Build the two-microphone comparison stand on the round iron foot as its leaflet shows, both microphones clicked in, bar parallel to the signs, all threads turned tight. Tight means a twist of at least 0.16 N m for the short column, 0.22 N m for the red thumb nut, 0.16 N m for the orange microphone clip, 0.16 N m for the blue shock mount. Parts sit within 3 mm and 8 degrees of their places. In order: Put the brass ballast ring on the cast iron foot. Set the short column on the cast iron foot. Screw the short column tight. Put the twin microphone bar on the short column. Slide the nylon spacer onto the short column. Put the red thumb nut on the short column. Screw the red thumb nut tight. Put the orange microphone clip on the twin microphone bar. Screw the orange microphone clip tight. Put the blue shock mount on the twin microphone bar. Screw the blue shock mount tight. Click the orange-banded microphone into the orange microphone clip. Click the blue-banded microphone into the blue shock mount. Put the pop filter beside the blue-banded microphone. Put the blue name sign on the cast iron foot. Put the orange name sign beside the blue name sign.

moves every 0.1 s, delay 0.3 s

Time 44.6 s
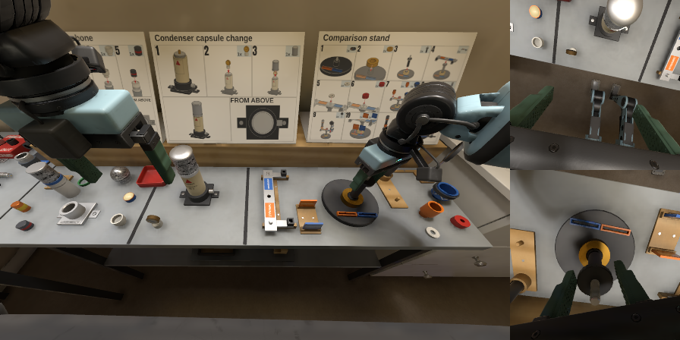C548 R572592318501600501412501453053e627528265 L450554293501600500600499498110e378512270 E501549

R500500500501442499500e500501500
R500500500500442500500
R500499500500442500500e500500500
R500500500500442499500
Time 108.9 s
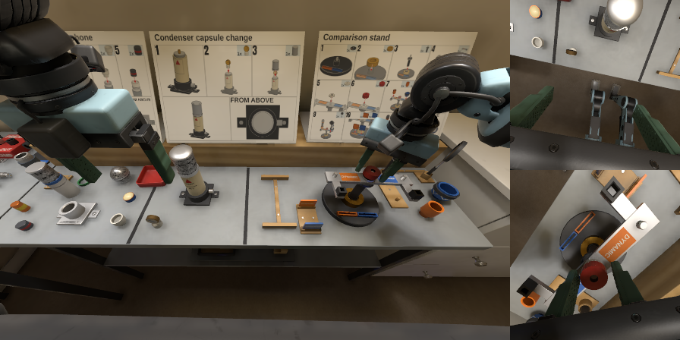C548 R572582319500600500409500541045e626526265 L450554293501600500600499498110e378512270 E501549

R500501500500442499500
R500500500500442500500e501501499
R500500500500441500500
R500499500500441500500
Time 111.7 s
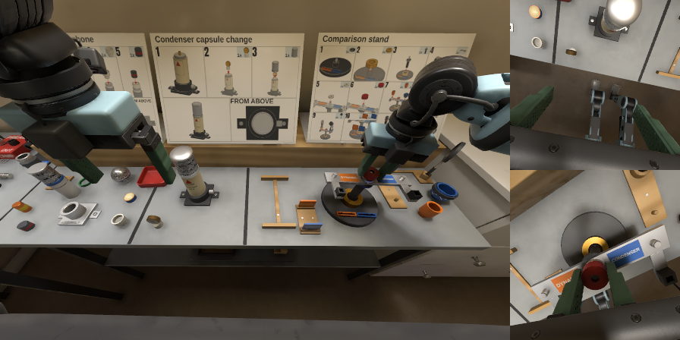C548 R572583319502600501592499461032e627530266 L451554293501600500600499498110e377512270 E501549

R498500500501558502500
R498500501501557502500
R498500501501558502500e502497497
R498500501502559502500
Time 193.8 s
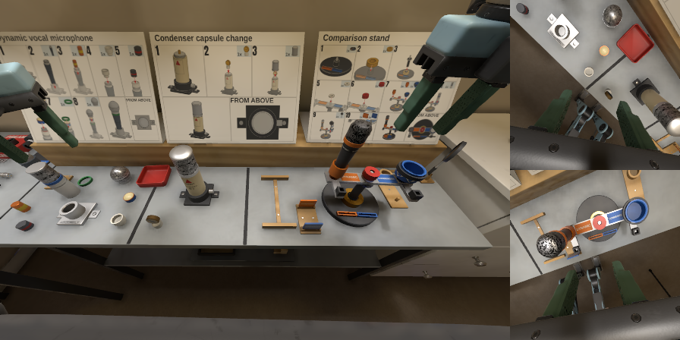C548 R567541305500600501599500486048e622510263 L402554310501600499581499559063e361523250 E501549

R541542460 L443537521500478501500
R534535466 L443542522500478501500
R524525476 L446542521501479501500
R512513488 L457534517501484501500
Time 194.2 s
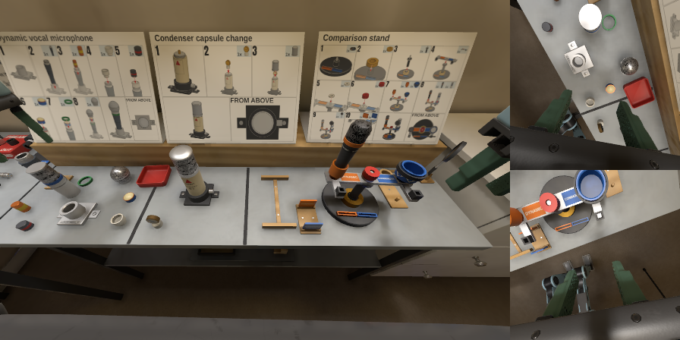C548 R588559284500600501599500486048e642529235 L373565320501600499553500585063e358529247 E501549

R504504497 L470524512501489501500e503502508
L485512508501494501500e503498505
R500500500
L501500501
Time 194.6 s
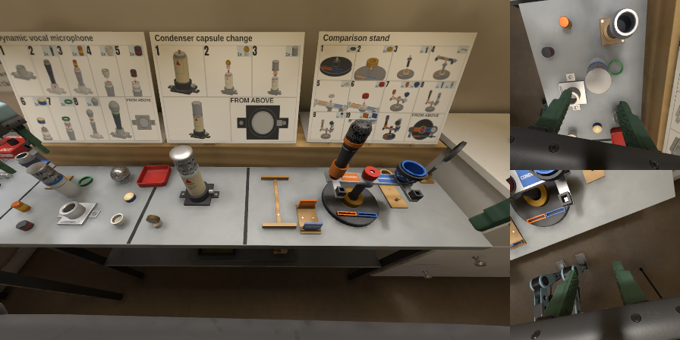C548 R595566278500600500599500486048e644535224 L354581327500600499530501596063e360532251 E501549

hold
hold
hold
L499504500
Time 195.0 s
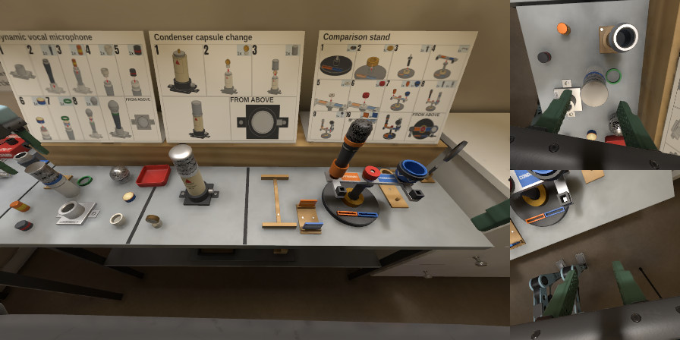C548 R595565278500600500599500486048e644535224 L353581327500600500528500596063e360531251 E501549

L497510499
L497520499
L499526500
L500523501
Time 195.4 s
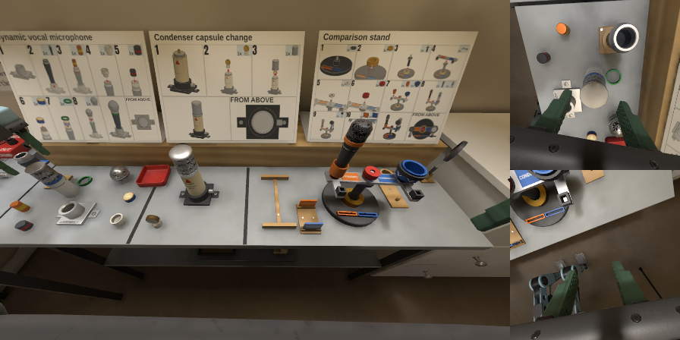C548 R595565278500600500599500486048e644535224 L352583327500600500528500596063e360532251 E501549

L500517500
L500509500
hold
hold
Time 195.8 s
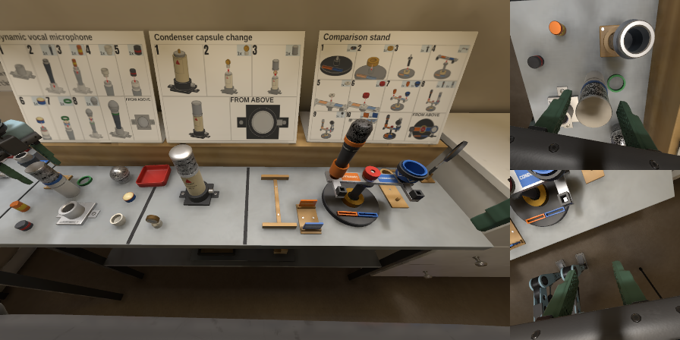C548 R595565278500600500599500486048e644535224 L352592327500600500528500596063e359534251 E501549

hold
L500500500500500500460
L500500500500500500460
L500500500500500500460
L500500500500500500460
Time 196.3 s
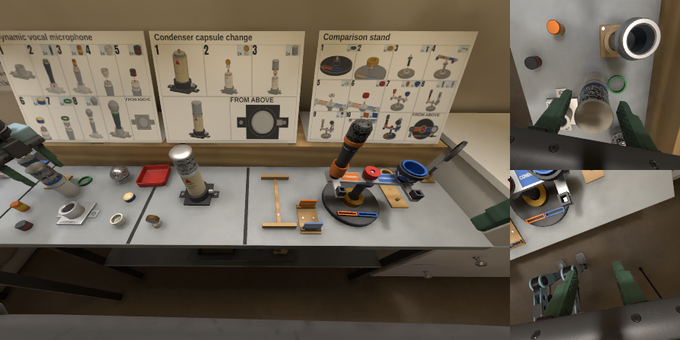C548 R595565278500600500599500486048e644535224 L352593327500600500528500596057e359535251 E501549

L500500500500500500490
L500500500500500500490
L500496500500500500490
L500490500
L501479500
L501467500
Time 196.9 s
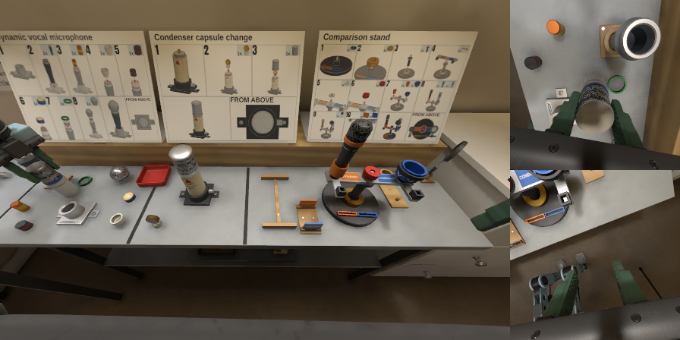C548 R595565278500600500599500486048e644535224 L352593327500600500528500596041e359535251 E501549

L500460499
L500462499
L501472500
L500485500
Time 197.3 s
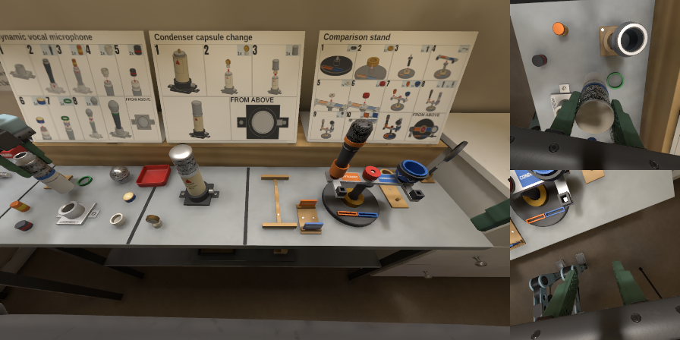C548 R595565278500600500599500486048e644535224 L352585327500600500528500596041e360533250 E501549

L500494500
hold
hold
B500499500
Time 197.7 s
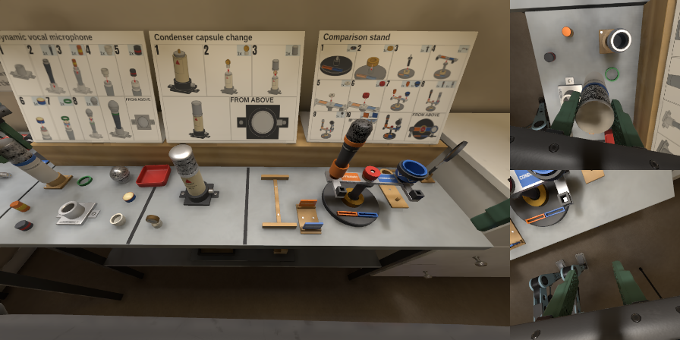C548 R595565278500600500599500486048e644535224 L352572327500600500528500596041e360530251 E501549

B500496500
B500492500
B500487500
B500483500
B500480500
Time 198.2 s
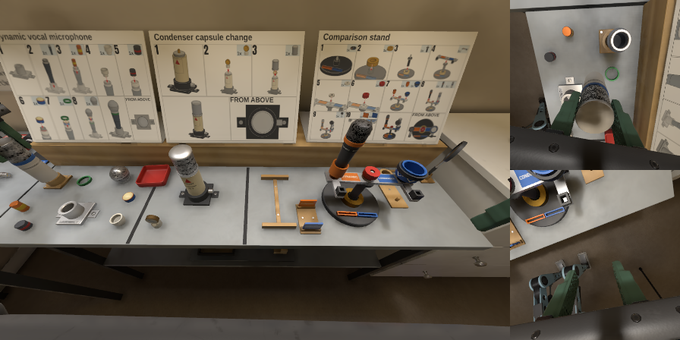C548 R595565277500600500599500486048e645535224 L352573327500600500528500596041e361530251 E501549

B500476500
B501473500
B501470500
B500468499
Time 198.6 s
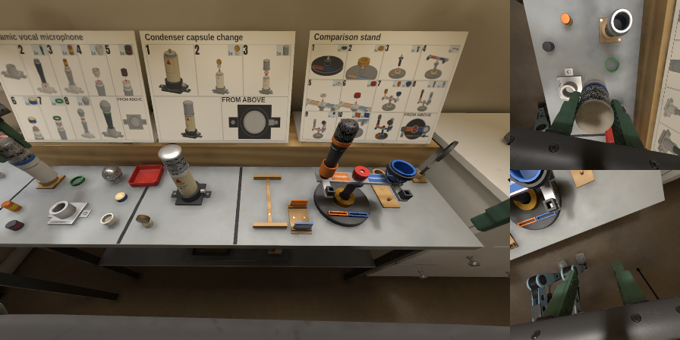C548 R595565278500600500599500486048e646535224 L352573327500600500528500596041e362530251 E501549

B500466499
B500464500
B501463500
B501463500
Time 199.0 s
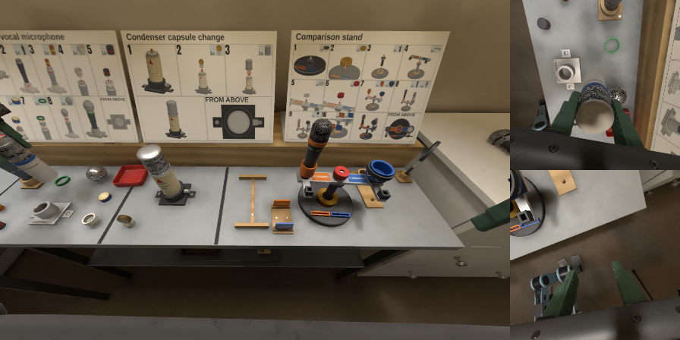C548 R595565277500600500599500486048e646535224 L352572327500600500528500596041e362530251 E501549

B500463500
B500464500
B500465500
B500466500
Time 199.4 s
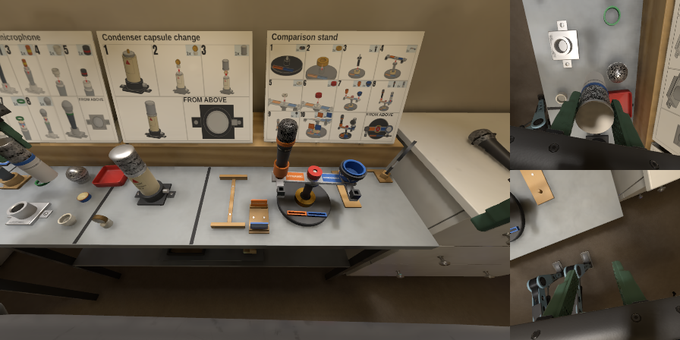C549 R595565278500600500599500486048e646535224 L352572327500600500528500596041e362530251 E501549

B501467500
B501470499
B500474499
B500477500
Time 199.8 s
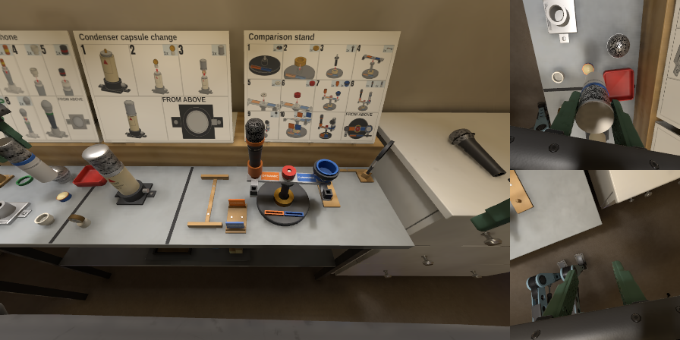C548 R595565277500600500599500486048e644535224 L352572327500600500528500596041e360530251 E501549

B500480500
B500484500
B500487500
B500492500
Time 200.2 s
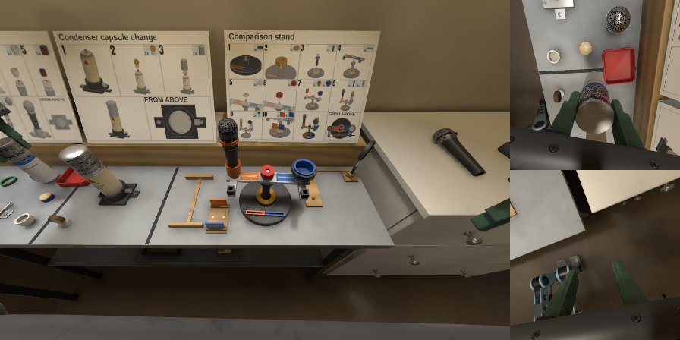C548 R595565278500600500599500486048e645535224 L352572327500600500528500596041e361530251 E501549

B500496500
L499499500
hold
hold
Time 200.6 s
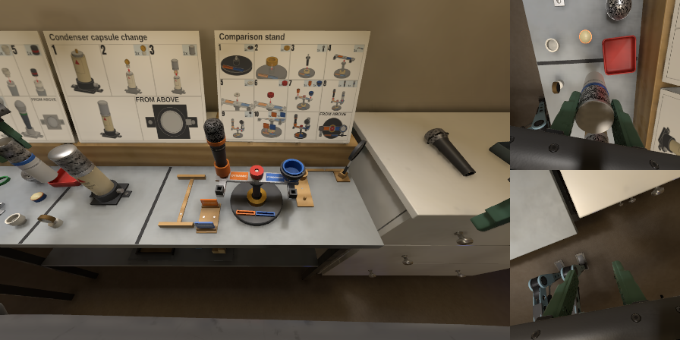C548 R595566278500600500599500486048e644535224 L352572327499600500528500596041e360530251 E501549

hold
L509493491500502500500
L519485480500504500500
L532474466500507500500
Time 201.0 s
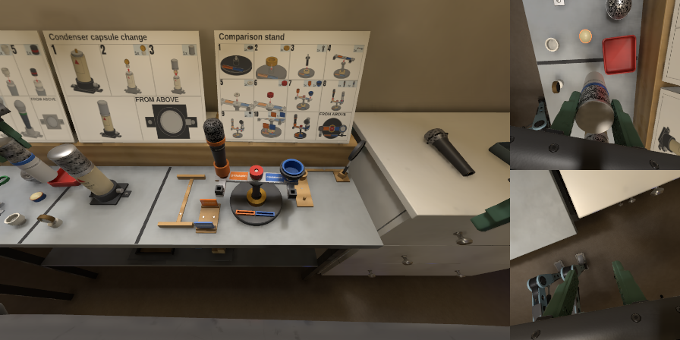C548 R595565278500600500599500486048e644535224 L352572327500600500528500596041e360530251 E501549

L544465456500510500500
L553459460500511500500
L558458470499512500500
L560464483499513500500e506483511
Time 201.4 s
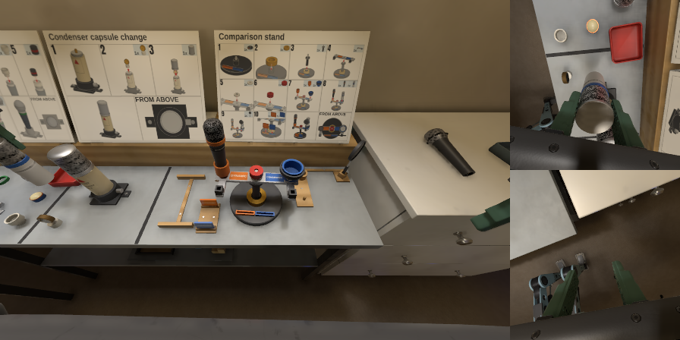C548 R595565278500600500599500486048e644535224 L360566319499600500534500594041e357530244 E501549

L561473492499513500500e510481520
L562484496499513499500e512482523
L562494497499513499500e514482524
L562498497500513500500
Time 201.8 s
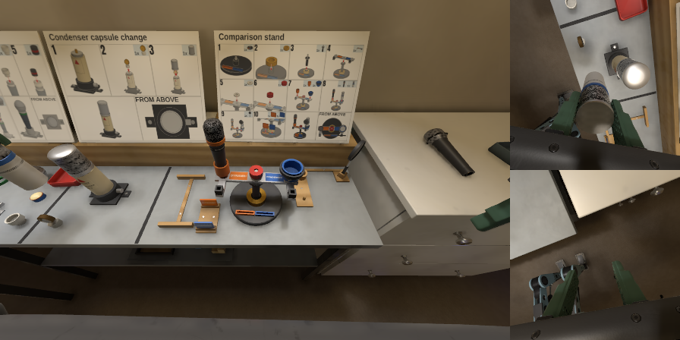C548 R595565278500600500599500486048e644535224 L388548305499600501553500585041e358525244 E501549

L562499497500513500500
L562500497500514500500
L561500498500513500500e527481531
L563499498500513499500e532480532
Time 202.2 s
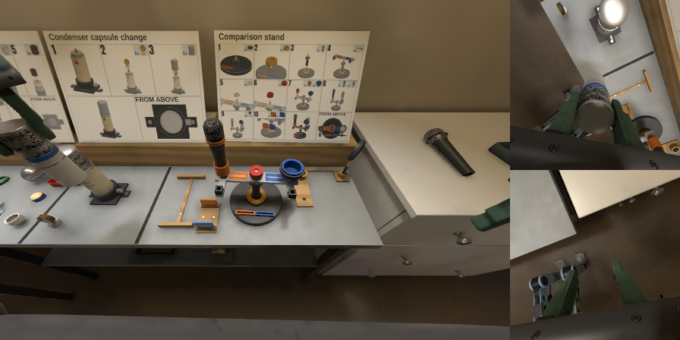C548 R595565278500600500599500486048e644535224 L415545304499600500568500573041e365517256 E501549

L562499497500513499500e536482532
L562500497500513500500e540483532
L563500497500513500500e544484531
L562499497500513500500e548486529
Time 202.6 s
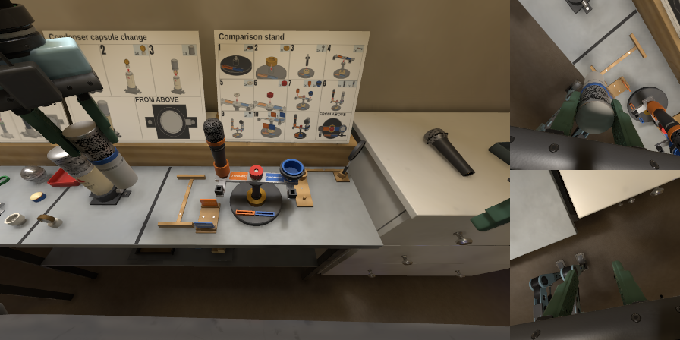C548 R595565277500600500599500486048e644535224 L442545303500600500582500558041e379510269 E501549

L562499497499513500500e550489526
L562499497500513499500e552490522
L562500498500513499500e554492519
L562499503500513500500e557495516
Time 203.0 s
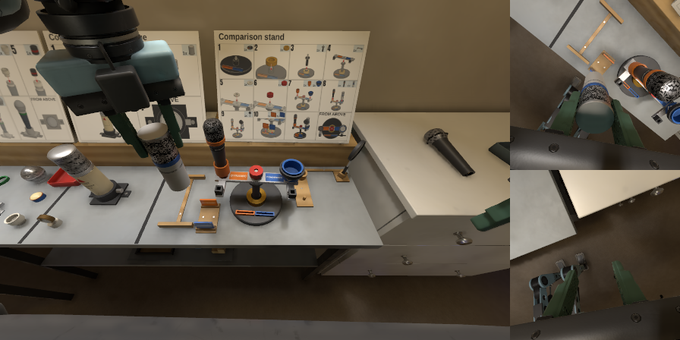C548 R595565278500600500599500486048e644535224 L469545301499600500591501540041e399503282 E501549

L562499509500513500500e560498513
L559500521500512499500e560503510
L553499534500511499500e559507506
L546502537500510500500e555511503
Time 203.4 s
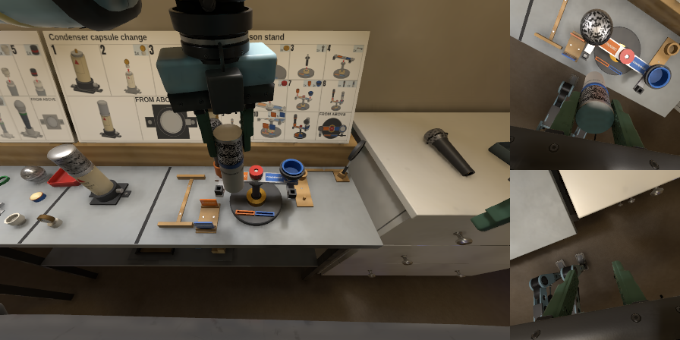C548 R595565277500600500599500486048e644535224 L496545301499600500598501521041e425501290 E501549

L535505531501508500500e544510500
L521505521
L508503510501501499500
hold
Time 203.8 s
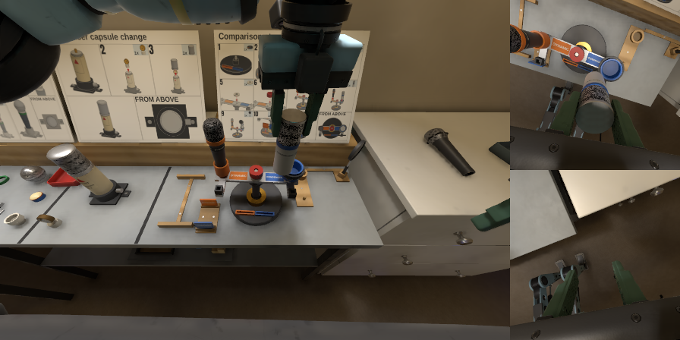C548 R595565277500600500599500486048e644535224 L518546314499600499600501505041e449505291 E501549

hold
hold
hold
L499502499
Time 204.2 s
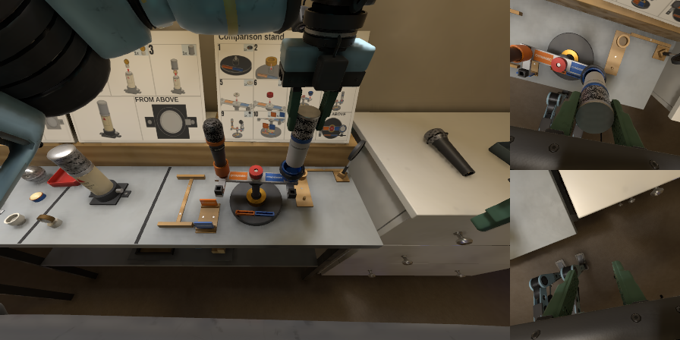C548 R595565277500600500599500486048e644535224 L522548318500600500600500503041e451506291 E501549

L498505498
L498506499
L499505500
L500505500
L500507500
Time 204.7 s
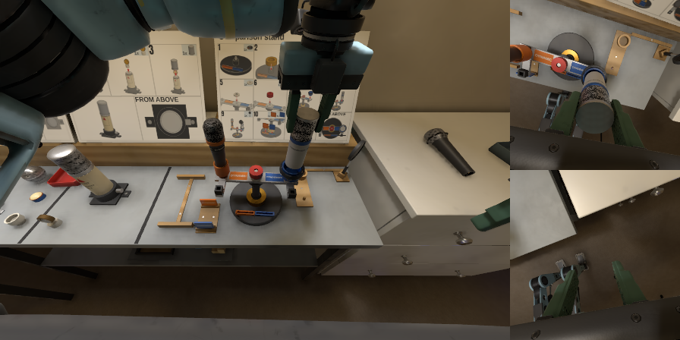C548 R595565278500600500599500486048e644535224 L522549318500600500600500503041e450507292 E501549

L500508500
L500509500
L500509500
L500509500
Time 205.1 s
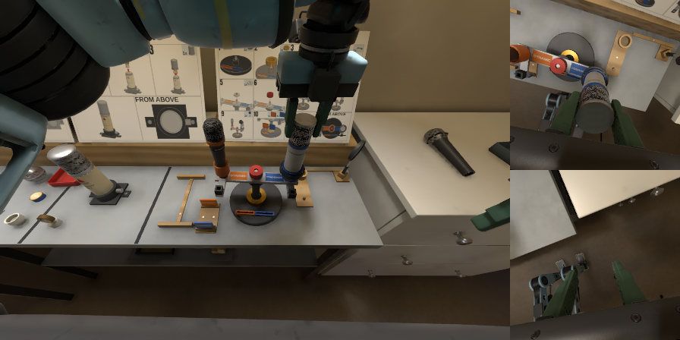C548 R595565278500600500599500486048e644535224 L522552318500600500600500503041e450508292 E501549

L500510500
L500510500
L499509500
L500513500
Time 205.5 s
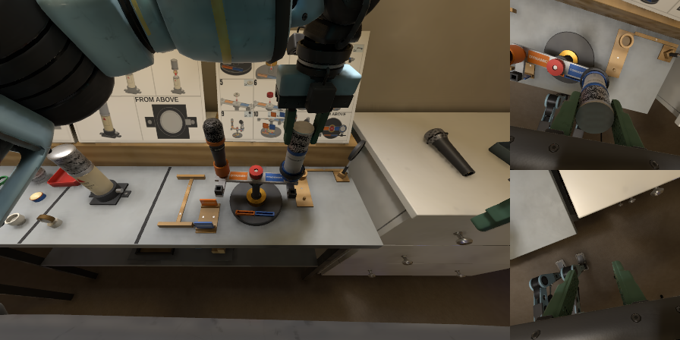C548 R595565278500600500599500486048e644535224 L522557318500600500600500503041e449510293 E501549

hold
L500513500
hold
hold
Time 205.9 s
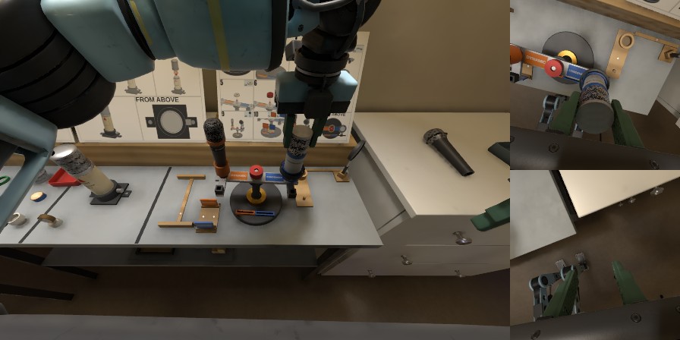C548 R595565278500600500599500486048e644535225 L522558318501600501600499503041e449511294 E501549

L500507501
L500502500
L500498500
L500494500
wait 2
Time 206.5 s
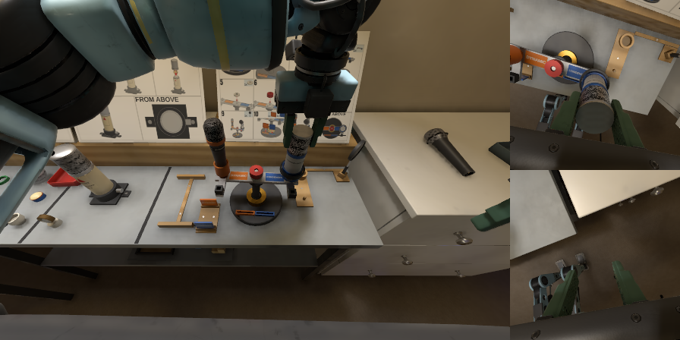C548 R595565277500600500599500486048e644535224 L522558318501600500600499503041e448511294 E501549

L500494499500501502511
hold
L500495500500500501500
hold
hold
